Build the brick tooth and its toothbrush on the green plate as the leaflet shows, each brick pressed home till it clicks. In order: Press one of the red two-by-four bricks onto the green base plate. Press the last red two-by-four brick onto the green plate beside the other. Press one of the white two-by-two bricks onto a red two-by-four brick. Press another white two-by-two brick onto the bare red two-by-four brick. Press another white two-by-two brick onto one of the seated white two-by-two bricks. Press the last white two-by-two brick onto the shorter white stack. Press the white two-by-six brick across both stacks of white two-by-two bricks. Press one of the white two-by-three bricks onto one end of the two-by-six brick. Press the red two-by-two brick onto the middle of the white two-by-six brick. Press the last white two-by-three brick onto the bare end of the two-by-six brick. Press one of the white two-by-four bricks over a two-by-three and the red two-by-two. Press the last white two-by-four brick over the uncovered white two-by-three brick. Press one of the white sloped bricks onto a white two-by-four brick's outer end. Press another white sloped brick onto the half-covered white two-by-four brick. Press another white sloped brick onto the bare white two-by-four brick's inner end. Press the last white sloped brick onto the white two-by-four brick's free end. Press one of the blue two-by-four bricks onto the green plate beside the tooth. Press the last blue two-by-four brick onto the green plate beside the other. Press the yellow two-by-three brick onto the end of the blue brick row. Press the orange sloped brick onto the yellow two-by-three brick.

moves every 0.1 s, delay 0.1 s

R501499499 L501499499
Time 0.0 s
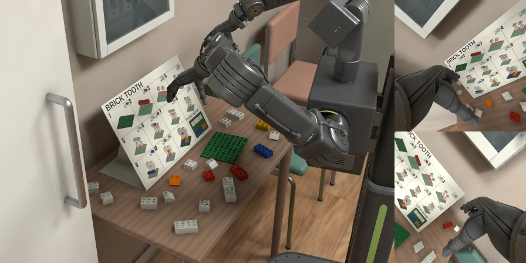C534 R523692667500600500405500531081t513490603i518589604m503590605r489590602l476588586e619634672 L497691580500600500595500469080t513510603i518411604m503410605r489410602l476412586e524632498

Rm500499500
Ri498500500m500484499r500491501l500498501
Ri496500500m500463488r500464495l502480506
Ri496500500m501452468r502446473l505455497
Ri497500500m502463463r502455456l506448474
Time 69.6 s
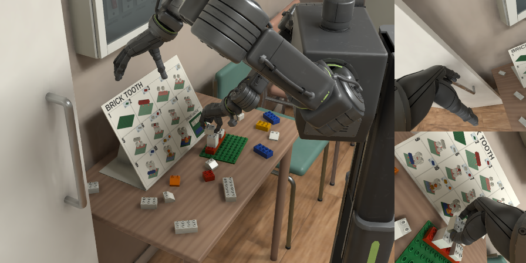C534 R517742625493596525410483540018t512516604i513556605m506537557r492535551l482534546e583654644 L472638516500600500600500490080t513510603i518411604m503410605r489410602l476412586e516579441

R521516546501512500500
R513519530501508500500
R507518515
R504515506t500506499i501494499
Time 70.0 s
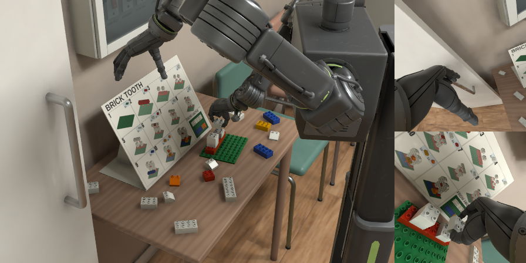C534 R522748637496596526415483550018t512516604i513556605m506537557r492535551l482534546e584653644 L472638516500600500600500490080t513510603i518411604m503410605r489410602l476412586e516579441

R502509501
hold
R501501499
hold
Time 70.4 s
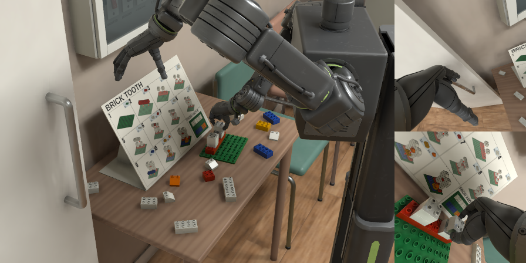C534 R522750638496596527415483550018t512516604i513556605m506537557r492535551l482534546e585655644 L472638516500600500600500490080t513510603i518411604m503410605r489410602l476412586e516579441

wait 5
R500499499
hold
hold
hold
R500499499500500499500
R500500499500499498500
R500501499
R500502499
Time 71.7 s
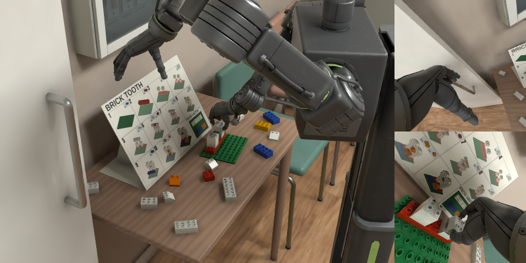C534 R522750638497596527415484550018t512516604i513556605m506537557r492535551l482534546e584655644 L472638516500600500600500490080t513510603i518411604m503410605r489410602l476412586e516579441

R501503499
hold
R501501499
hold
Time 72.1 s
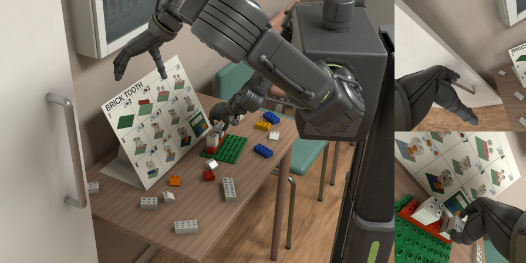C534 R522751638498596527415484549018t511516604i513557606m506537557r492535551l482534546e584656643 L472638516500600500600500490080t513510603i518411604m503410605r489410602l476412586e516578441

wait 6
R501499499
R501497499
hold
R501498499
R501500498501501501500
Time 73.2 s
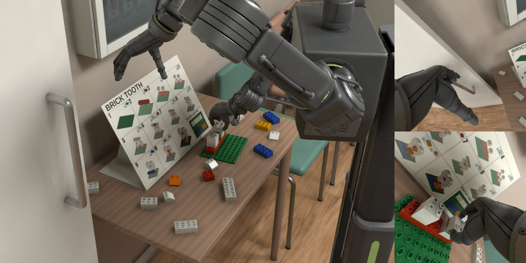C534 R522751638498596527415484549018t511516604i513557606m506537557r492535551l482534546e584655644 L472638516500600500600500490080t513510603i518411604m503410605r489410602l476412586e516579441

R501501498
R501502499
R501502499500500500500
hold
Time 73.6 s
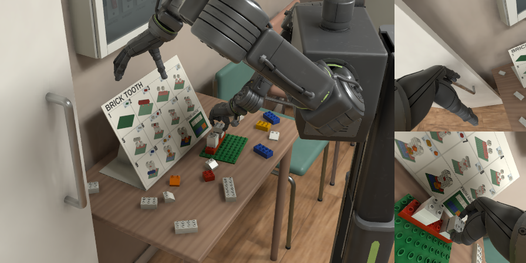C534 R522751638497596527415483550018t511516604i513557606m506537557r492535551l482534546e585656643 L472638516500600500600500490080t513510603i518411604m503410605r489410602l476412586e516578441

hold
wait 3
R501503500t503515498i502485496
R501506500t504529491i504472488e497504499
R501509499t506542482i507461477m500501499r500500499l501500499
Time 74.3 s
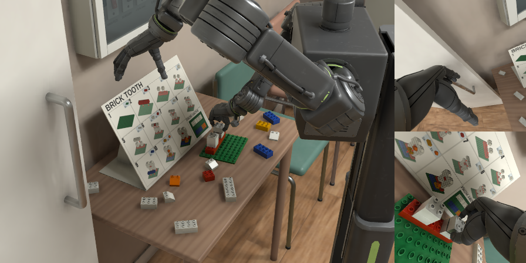C534 R522752638497596527415484550017t511517604i513556605m506537557r492535551l482534546e584657643 L472638516500600500600500490080t513510603i518411604m503410605r489410602l476412586e516579441

R501511499t506542481i507461476m500500498r500500498l500501498
R501510500t507541481i507461476
Rm500500498r500501498
Rm500500498r500501498l500500499
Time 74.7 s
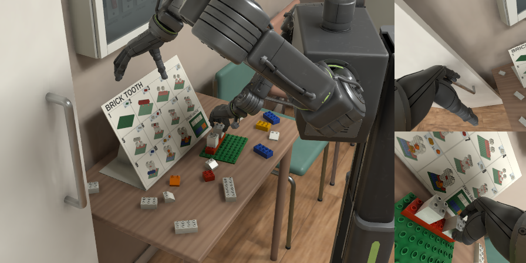C534 R522753637497596527415483550014t509520603i513557605m506537555r492535549l482535544e584658643 L472638515500600500600500490080t513510603i518411604m503410605r489410602l476412586e516579441

hold
R500507502
Rm500501499
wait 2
R500503502t504521494i504477492
R500500502t500499500i500499500m500499500
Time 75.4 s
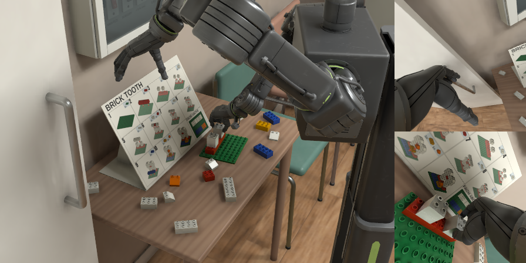C534 R522753637497596527415483550015t509520603i513557605m506538553r492536547l481535543e584658643 L472638515500600500600500490080t513510603i518411604m503410605r489410602l476412586e516579441

R500500501i500501500
R500499501t499499500i499502500
R500497500t500499500i500502500
R501493499i500502500
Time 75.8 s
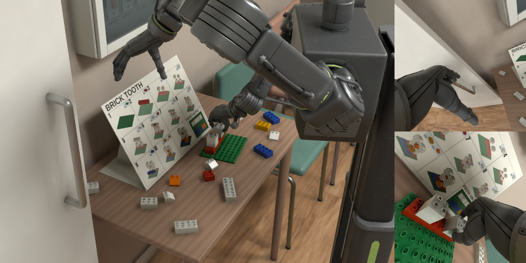C534 R522753638498596527415484550019t508517603i512560605m506537553r492536547l481535543e584657643 L472638516500600500600500490080t513510603i518411604m503410605r489410602l476412586e516579441

R501487499t502492500i500508500m500500504r500500501l500500501
R501480496500499500500t503490501i500511500m500500505r500497503l501498503
R503475481498495500500t503492501i500508500m500501506r500498505l501498504
R504474462496490500500m500500505r500499503l500499503
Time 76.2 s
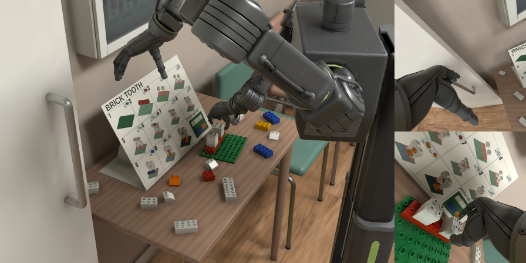C534 R522748636497596527414484549032t511508604i512570605m506537557r492534550l482533546e584653645 L472638516500600500600500490080t513510603i518411604m503410605r489410602l476412586e516579441

R506479443494485499500t502500500m500500504r500500502l500500502
R508487431492482498500m500499503r500500502
R509495425491481498500l501500501
R508501422491480497500r500500502l501500501
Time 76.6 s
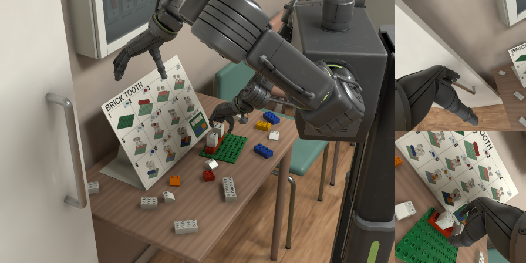C534 R524743616495598519407489534032t512508604i512570605m506536562r492534553l482533548e584652645 L472638516500600500600500490080t513510603i518411604m503410605r489410602l476412586e516579441

R508505421491480497500r500500502l500500501
R507508421492480497500l500500501
R507512421492480496500l500500502e497540482
R507516423492481496500r500500501
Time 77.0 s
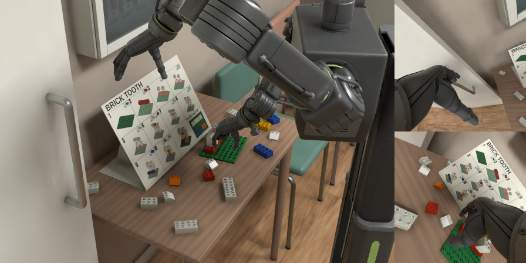C534 R527746588496600507401495511032t513508604i512570605m506536562r492534555l482533550e585664640 L472638516500600500600500490080t513510603i518411604m503410605r489410602l476412586e516579441

R507522430492482496500
R506527440493485496500
R504527458496489497500
R503524476
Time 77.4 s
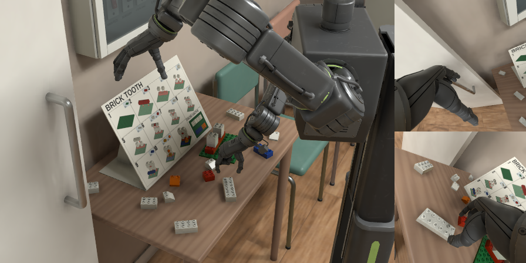C534 R528753570499600501400499496032t513508604i512570605m506536562r492534555l482533550e584677632 L472638516500600500600500490080t513510603i518411604m503410605r489410602l476412586e516579441

R502516489
hold
hold
hold
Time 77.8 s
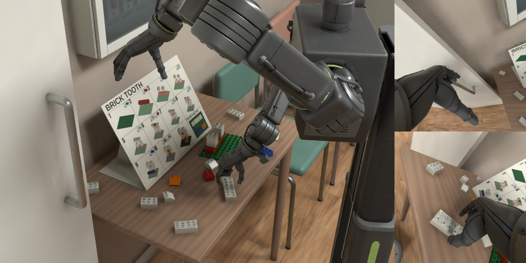C534 R528757568500600500400500494032t513508604i512570605m506536562r492534555l482533550e584680630 L472638516500600500600500490080t513510603i518411604m503410605r489410602l476412586e516579441

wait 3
R502506500t500506500i500495500
R503511499499499500500
R503515499i500495500
R502515499t500504500i500495500
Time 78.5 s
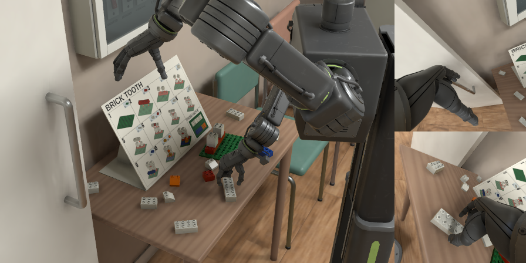C534 R529760568500600500400500493025t513513604i512565605m506536562r492534555l482533550e584680629 L472638516500600500600500490080t513510603i518411604m503410605r489410602l476412586e516579441

R501511499500500500500t500504500i500495500
hold
Rt500508499i501491498r500500499l500500499
Rt500501500i500499500r499500500l501500500
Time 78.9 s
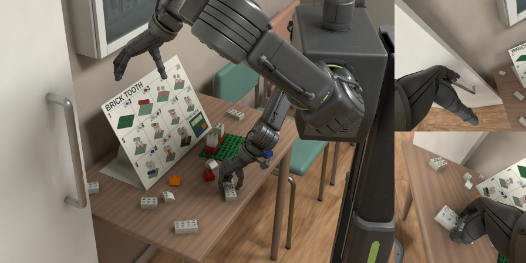C534 R529763568500600500400500493019t513517604i513561605m506536562r492534555l482533550e584682628 L472638516500600500600500490080t513510603i518411604m503410605r489410602l476412586e516579441

Ri500501500r499500500
Rr500500501
hold
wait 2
R501491501t500503500i500498500
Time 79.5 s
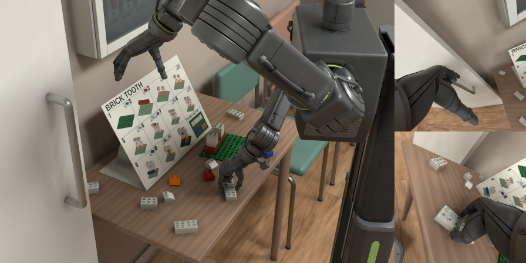C534 R529763568500600500400500493019t513517604i513561605m506536562r492534556l483533550e584682628 L472638516500600500600500490080t513510603i518411604m503410605r489410602l476412586e516579441

R500481506500501500500t500505500i500495500
R498469521500504500500e497475521
R495462539500508500500t500503499i500497499r500500499
R492461556500512500500t500505499i501495499m500500498r500500498l500500498
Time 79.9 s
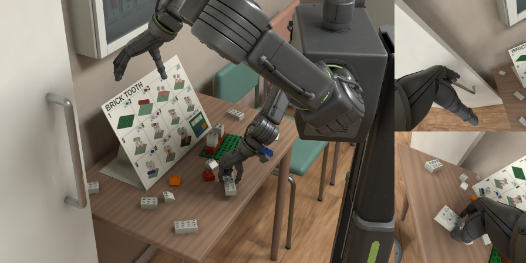C534 R528753575500600500400500498017t513519605i512560605m506536562r492534556l483533550e584675633 L472638516500600500600500490080t513510603i518411604m503410605r489410602l476412586e516579441

R491464567500514500500m500500497r500500497
R490468574500515500500t501507499i501494499l500500498
R489472577500516500500m500500497r500500498l500500498
R488475579500517500500
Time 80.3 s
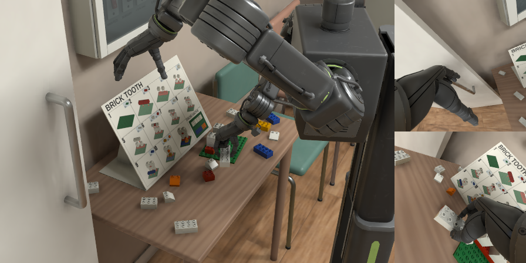C534 R525744596500600499401500513016t513519604i513560605m506536559r492534553l482533548e584656644 L472638516500600500600500490080t513510603i518411604m503410605r489410602l476412586e516579441

R488480579501517500500t500506499r500500498l500500498
R489486577501516500500
R490493571501515501500
R492503555501511501500
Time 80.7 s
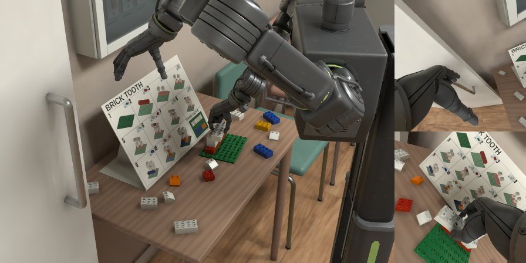C534 R521740624500600499405500532016t513519604i513560605m506536557r492533551l482533546e582640648 L472638516500600500600500490080t513510603i518411604m503410605r489410602l476412586e516579441

R495511537501508501500
R498515519m500501499r500501499l500501499
R500514508
hold
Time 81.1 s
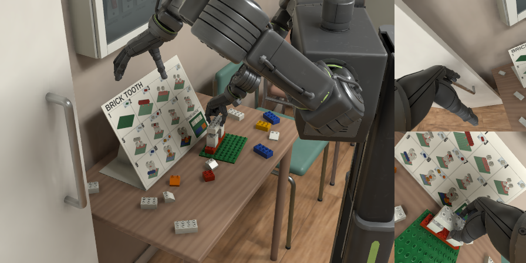C534 R519744631499600499407500537016t513519604i513560605m506537557r492534550l482534545e582642647 L472638516500600500600500490080t513510603i518411604m503410605r489410602l476412586e516579441

R501504499
hold
hold
hold
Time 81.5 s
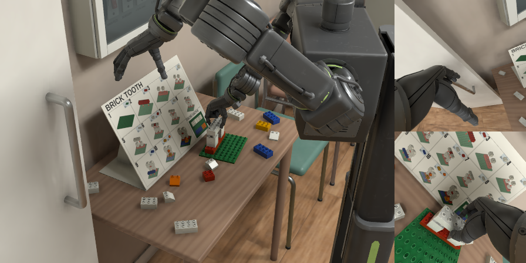C534 R520745631499600500407500537016t513519604i513560605m506537557r492534550l482534545e583643647 L472638516500600500600500490080t513510603i518411604m503410605r489410602l476412586e516579441

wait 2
R501500499501500500500
R501501499502500500500
R501502499
R501503499
hold
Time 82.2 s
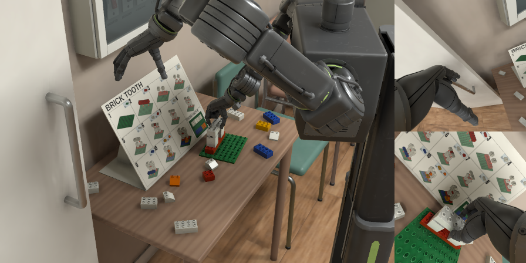C534 R520746631500600501407499537016t513519604i513560605m506537557r492534550l482534545e583644647 L472638516500600500600500490080t513510603i518411604m503410605r489410602l476412586e516579441

R501502499
hold
hold
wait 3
R501504499t502516496i502484496l501500501
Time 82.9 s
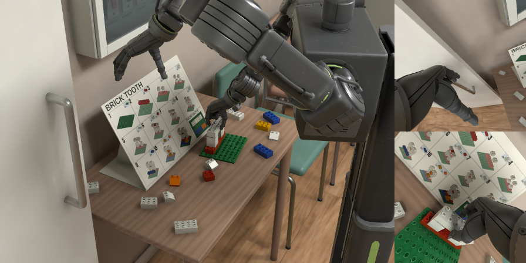C534 R520746631499600502407499537016t513519604i513560605m506537557r492534550l482534545e583645647 L472638516500600500600500490080t513510603i518411604m503410605r489410602l476412586e516579441

R501508499t503530489i504471489
R501512499t506541479i507460478m500500499r500501499l500500499
R501515499t506541479m500500498r500501498
R501515499
